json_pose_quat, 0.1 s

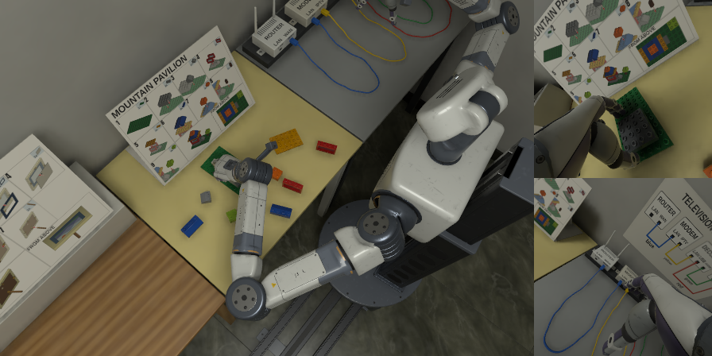R 402 -400 256, 0 0 -100, 100 0 0, 96, tips 15 -12 123, 21 106 124, 4 106 125, -13 107 122, -28 104 102. L 521 212 35, 1 -1 -100, -100 4 -1, 74, tips 15 -2 124, 23 -91 126, 6 -91 125, -10 -41 62, -21 -38 57. Base. Camera 148 585 1252, 21 -32 -92, -83 -56 0
{"right": {"position": [0.402, -0.400, 0.256], "rotation": [0.000, -0.707, -0.707, 0.000], "gripper": 0.096, "thumb": [0.015, -0.012, 0.123], "index": [0.021, 0.106, 0.124], "middle": [0.004, 0.106, 0.125], "ring": [-0.013, 0.107, 0.122], "little": [-0.028, 0.104, 0.102]}, "left": {"position": [0.521, 0.212, 0.035], "rotation": [0.000, -0.692, 0.722, -0.005], "gripper": 0.074, "thumb": [0.015, -0.002, 0.124], "index": [0.023, -0.091, 0.126], "middle": [0.006, -0.091, 0.125], "ring": [-0.010, -0.041, 0.062], "little": [-0.021, -0.038, 0.057]}, "base": [0.000, 0.000, 0.000]}

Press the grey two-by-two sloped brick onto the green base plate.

{"right": {"position": [0.402, -0.400, 0.255]}, "left": {"position": [0.521, 0.212, 0.054], "gripper": 0.073, "ring": [-0.010, -0.041, 0.064], "little": [-0.021, -0.038, 0.059]}}
